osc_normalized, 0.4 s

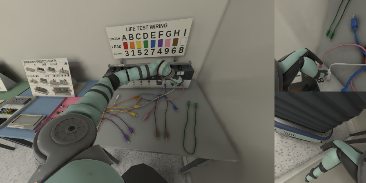R 57 -299 383, -21 -43 -88, 50 73 -47, 81, tips 13 -10 103, 18 89 104, 3 90 105. L 656 205 919, 41 15 -90, -34 94 0, 12, tips 13 -22 104, 12 -57 106, 5 -37 61. Base. Head 41 37. Camera 139 57 1347, 51 52 -68, 65 -76 -10

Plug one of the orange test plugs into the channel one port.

[0.000, 0.000, 0.000, 0.000, 0.000, 0.000, -1.00, 0.000, 0.000, 0.000, 0.000, 0.000, 0.000, 0.000, 0.000, 0.000, -0.390, 0.377, -0.022, 0.002, 0.020, -0.366, 0.69, 0.000, 0.000, 0.000, 0.000, 0.000, 0.000, 0.000, 0.000, 0.000, 0.000, 0.000, 0.000, 0.000, 0.000]
